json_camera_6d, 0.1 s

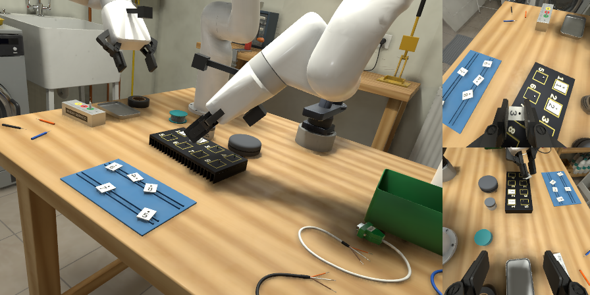R -208 -206 793, 33 94 -8, -67 18 -72, 80. L -40 -39 621, -75 56 36, 21 -32 92, 24. Camera 304, 15 -90 -40
{"right": {"position": [-0.208, -0.206, 0.793], "rotation": [0.662, -0.292, -0.690, -0.672, 0.175, -0.719], "gripper": 0.080}, "left": {"position": [-0.040, -0.039, 0.621], "rotation": [-0.630, -0.766, -0.125, 0.205, -0.320, 0.925], "gripper": 0.024}}

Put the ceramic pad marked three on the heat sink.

{"right": {"position": [-0.208, -0.206, 0.793], "rotation": [0.662, -0.292, -0.690, -0.672, 0.176, -0.719], "gripper": 0.080}, "left": {"position": [-0.024, -0.040, 0.637], "rotation": [-0.587, -0.809, 0.004, 0.377, -0.270, 0.886], "gripper": 0.019}}
